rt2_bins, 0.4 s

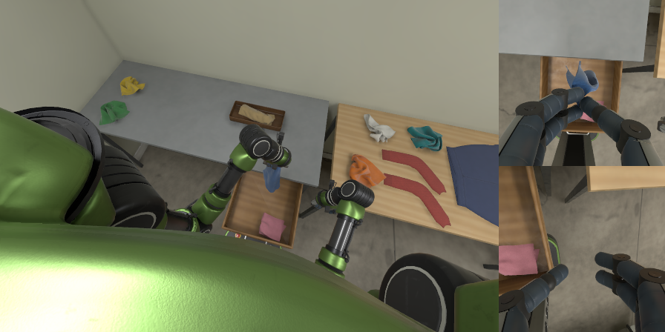R 342 -247 1024, 1 -26 -97, 4 -97 26, 30, tips 0 -24 146, 12 23 146, -12 23 146. L 408 14 1178, 25 0 -97, 1 -100 0, 0, tips 0 6 146, 12 -6 147, -12 -5 147. Base. Head 18 66. Camera 89 18 1823, 39 13 -91, 30 -95 0

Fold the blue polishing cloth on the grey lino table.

0 128 126 128 128 128 128 194 128 128 128 128 128 128 128 128 128 128 126 128 128 128 128 255 128 128 128 128 128 128 128 128 128 129 137 128 128 128
